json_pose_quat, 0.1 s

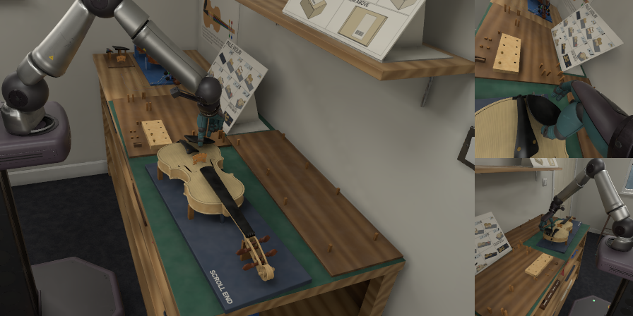R 557 -77 127, -9 1 -100, 55 83 -4, 65, tips 15 7 124, 24 87 125, 6 86 126, -10 40 66, -21 39 60. Base. Camera 150 -1195 775, 37 77 -52, 92 -39 8
{"arm": {"position": [0.557, -0.077, 0.127], "rotation": [0.046, -0.288, -0.957, 0.009], "gripper": 0.065, "thumb": [0.015, 0.007, 0.124], "index": [0.024, 0.087, 0.125], "middle": [0.006, 0.086, 0.126], "ring": [-0.010, 0.040, 0.066], "little": [-0.021, 0.039, 0.060]}, "base": [0.000, 0.000, 0.000]}

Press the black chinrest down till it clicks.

{"arm": {"position": [0.559, -0.077, 0.127], "gripper": 0.064, "middle": [0.006, 0.087, 0.125]}}
